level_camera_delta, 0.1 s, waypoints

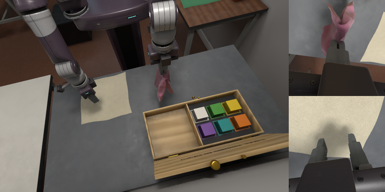R -315 603 327, 0 100 0, 49 0 -87, 42. L 24 460 352, 0 100 0, -98 0 -19, 2. Base. Camera 1475, -9 88 46, 99 10 0

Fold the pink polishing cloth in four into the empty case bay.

R501500499 L515500515500494500498 B505506476
